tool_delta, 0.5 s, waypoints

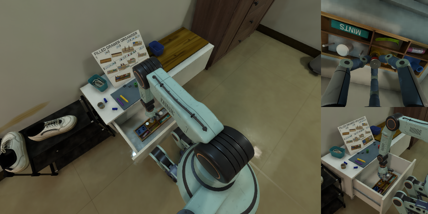R -64 969 404, 9 99 -7, -88 5 -47, 22, tips 0 -18 146, 17 10 146, -16 9 146. Base. Camera 1048, 0 89 46, 100 0 0

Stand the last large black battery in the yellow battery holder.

R498501512500500500485t500506497i492495496m506496497 B500500500
